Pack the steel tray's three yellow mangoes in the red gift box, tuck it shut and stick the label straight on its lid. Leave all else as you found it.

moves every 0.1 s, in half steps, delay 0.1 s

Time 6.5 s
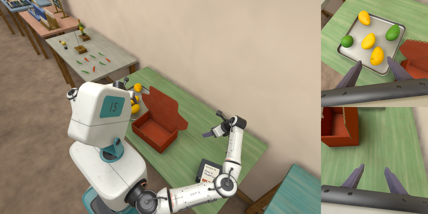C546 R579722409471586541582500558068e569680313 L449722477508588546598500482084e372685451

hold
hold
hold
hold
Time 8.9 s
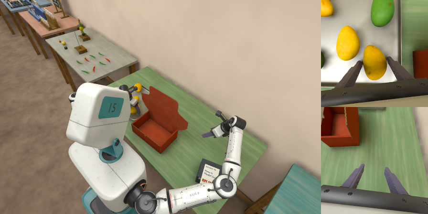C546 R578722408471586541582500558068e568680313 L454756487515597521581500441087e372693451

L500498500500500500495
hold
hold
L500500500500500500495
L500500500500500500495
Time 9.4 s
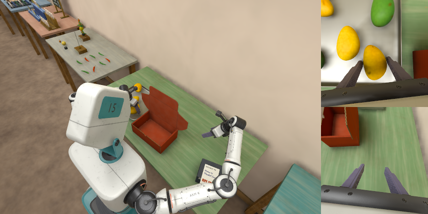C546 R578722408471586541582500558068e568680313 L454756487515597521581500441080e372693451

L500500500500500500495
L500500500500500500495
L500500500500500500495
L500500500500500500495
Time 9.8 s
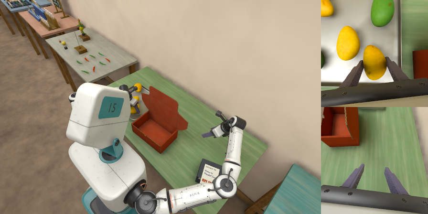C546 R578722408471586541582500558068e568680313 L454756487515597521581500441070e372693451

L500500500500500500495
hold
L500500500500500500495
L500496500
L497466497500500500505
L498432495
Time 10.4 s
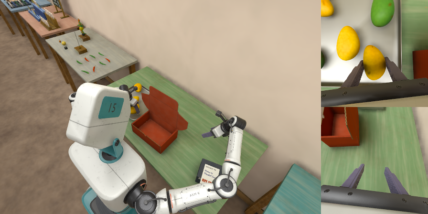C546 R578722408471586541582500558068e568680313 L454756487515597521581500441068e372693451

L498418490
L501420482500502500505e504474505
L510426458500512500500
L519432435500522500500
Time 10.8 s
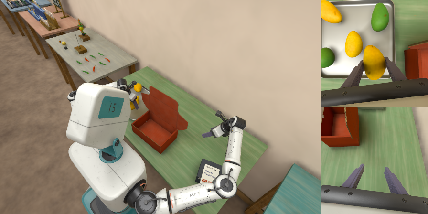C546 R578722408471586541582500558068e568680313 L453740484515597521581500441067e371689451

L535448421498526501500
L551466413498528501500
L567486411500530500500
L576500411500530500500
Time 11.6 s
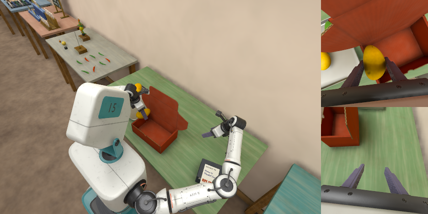C546 R578722408471587541582500558068e568680313 L478729448522597513549500413067e393687458

L580502414500530496500
L580502414500530496500
L578502415500530496500
L573502419500526496500
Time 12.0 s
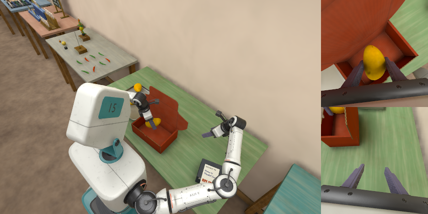C546 R578722408471587541582500558068e568680313 L495730429526596508528500404067e414686458

L543502450501516497500
L513500485
hold
hold
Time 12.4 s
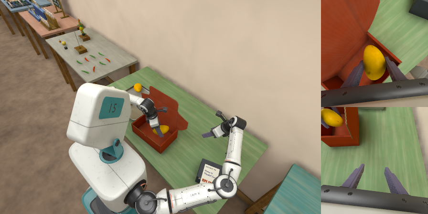C546 R578722408471586541582500558068e568680313 L506731417529596505515501401067e427686456

hold
hold
L500532489
L498564481
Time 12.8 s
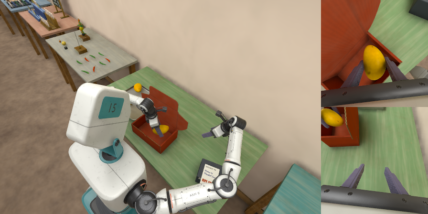C546 R578722408471586541582500558068e568680313 L505731417529596505515500401067e426686456

L500572485
L500566496
L498564501
L500558500
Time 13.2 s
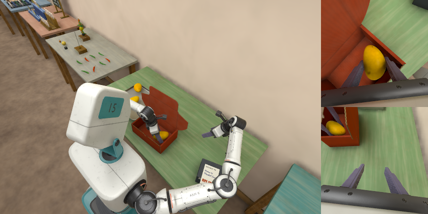C546 R578722408471586541582500558068e568680313 L505746415529596505515501401067e427693455

L500544500
L498528501
L500514500
hold
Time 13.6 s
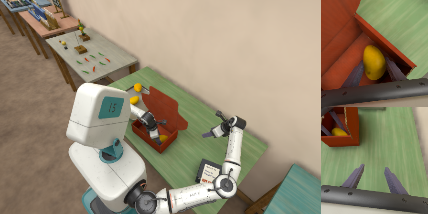C546 R578722408471586541582500558068e568680313 L505756415529596505515500401067e425699455

hold
L497502499498500501515
hold
hold
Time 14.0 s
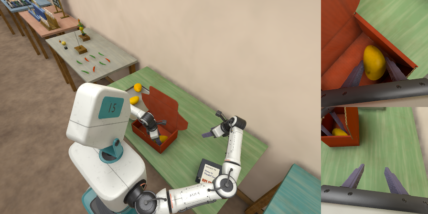C546 R578722408471586541582500558068e568680313 L505756415529596505515500401067e425699455

L500502500
hold
hold
hold
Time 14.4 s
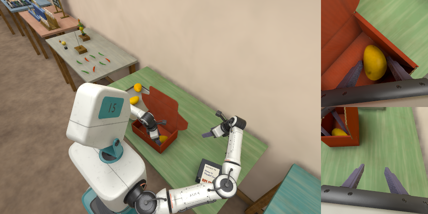C546 R578722408471586541582500558068e568680313 L505757415529596504515500401082e425699455

hold
hold
L500460500
L500422500e508454503
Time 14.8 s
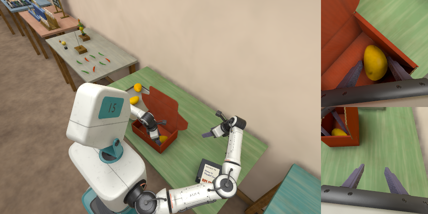C546 R578722408471586541582500558068e568680313 L505757415529596504515500401082e425699455

L500408500e508446503
L499412503
L493420510
L481432522500498500500
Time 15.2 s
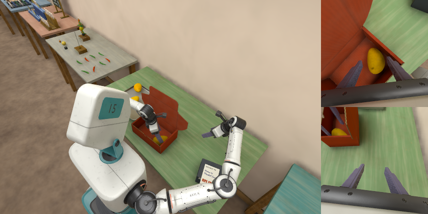C546 R578722408471586541582500558068e568680313 L505738415529596504515500401082e426689456

L458458548501490502500
L437482574499484503500
L426494588499482503500
L421500593499482503500
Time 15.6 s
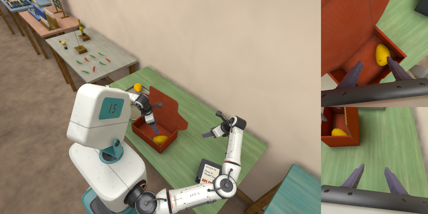C546 R578722408471586541582500558068e568680313 L497728425528596506522500402082e416685458

L419500593499482503500
L417502594499482503500e397500489
L417502594501482502500
L420500595501482502500
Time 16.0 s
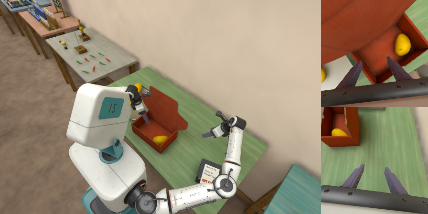C546 R578722408471586541582500558068e568680313 L476728449525596509537499407082e386686456

L422502594501482502500
L424502595501480502500
L434506602501480502500
L445512608501482502500
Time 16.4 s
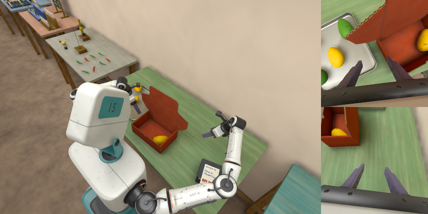C546 R578722408471586541582500558068e568680313 L461728467524596512548499412082e374687452

L456518612501482502500
L460518617501480502500
L463520618503480501500
L468518609503482501500
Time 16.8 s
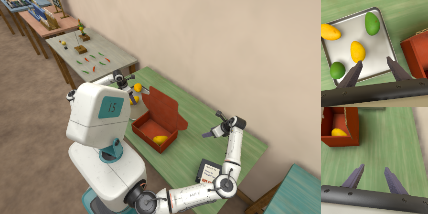C546 R578722408471586541582500558068e568680313 L449732495520597515562499422082e372689451

L481512565
hold
L503500501
hold
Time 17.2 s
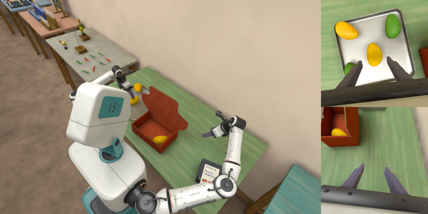C546 R578722408471586541582500558068e568680313 L445734507519597516567499425082e374689452

L503506501502500499505
L508540507500502500500e501500502
L514576516500504500500e508512503
L516580517
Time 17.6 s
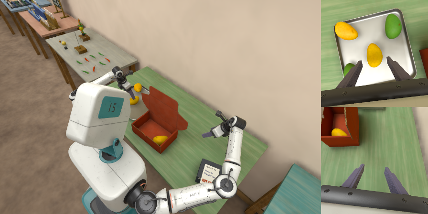C546 R578722408471586541582500558068e568680313 L446738508519597517566500425082e374689452

L514568511
L511552510
L510542507
L506524504
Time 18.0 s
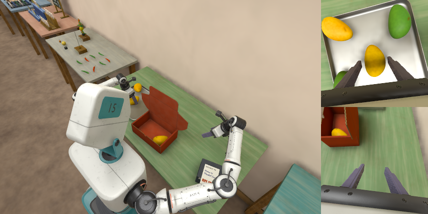C546 R578722408471586541582500558068e568680313 L449753511520597517565500424087e377693453

hold
hold
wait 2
L500500500500500500495
hold
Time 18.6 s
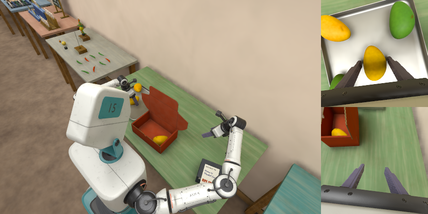C546 R578722408471586541582500558068e568680313 L450756511520597517565500424087e378694453

hold
hold
L500500500500500500495
hold
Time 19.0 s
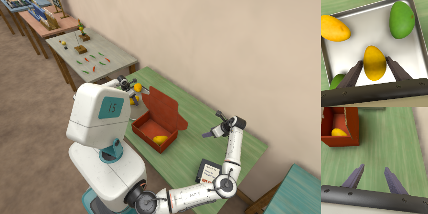C546 R578722408471586541582500558068e568680313 L449756511520597517565500424077e378694453

L500500500500500500495
hold
L500500500500500500495
hold
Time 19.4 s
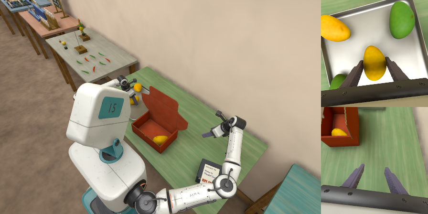C546 R578722408471586541582500558068e568680313 L450756511520597517565500424070e378694453

L500500500500500500495
hold
L497480499500500500495
L497448497
L496424491500500500505
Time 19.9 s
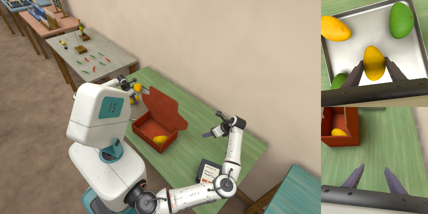C546 R578722408471586541582500558068e568680313 L449754511520597517565500424068e377694453

L496422482
L497430464502498499500
L499442439502494499500
L501452419503492497500
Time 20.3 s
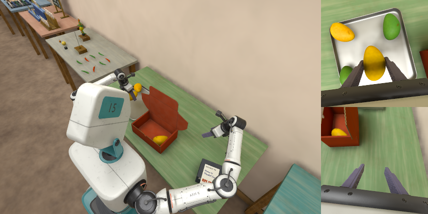C546 R578722408471586541582500558068e568680313 L448738505520596518566501425067e375690453

L502462403503492497500
L510468395503490497500
L524474397501490497500
L545484405501492497500
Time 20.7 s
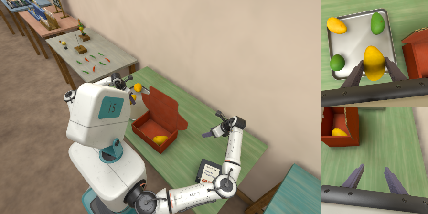C546 R578722408471586541582500558068e568680313 L450729484521595523572501430067e367688449

L567494415501492497500e549494526
Re499496498 L580502420503490497500e569492532
L583504421503490497500
L584502423503492497500
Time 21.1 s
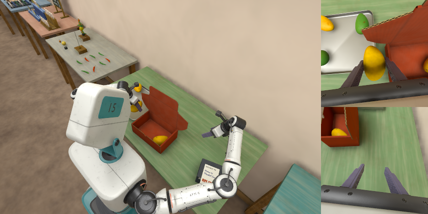C546 R578722408471586541582500558068e568679313 L465729465520594527577502436067e377687453

L586502424505492496500
L586504422504492494500
L586504422502490495500
L586502424503490497500e618474495
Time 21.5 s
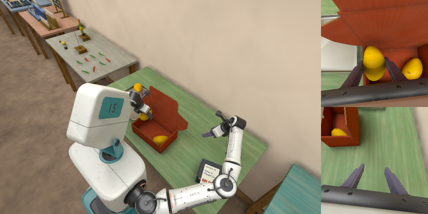C546 R578722408471586541582500558068e568679313 L484729448521593531581501441067e401686458

L586502424505492496500e617460482
L566500442502494495500e582470483
L529500472e533486492
L504500494499500498500e504494498
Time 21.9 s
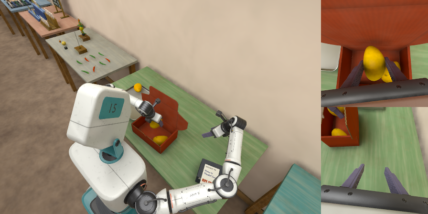C546 R578722408471586541582500558068e568679313 L500730433522591534584500446067e425680456

hold
hold
L509530509
L514564518
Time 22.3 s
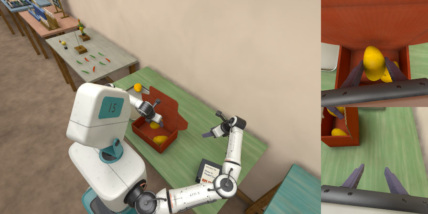C546 R578722408471586541582500558068e568679313 L500731434522591534584500446067e426680455

L511574515
L504568505
L499562498
L499558498
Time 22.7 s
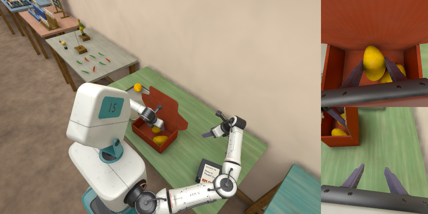C546 R578722408471586541582500558068e568679313 L502747436522591534584500446067e426688456

L500544500
L500530500
L499514498
hold
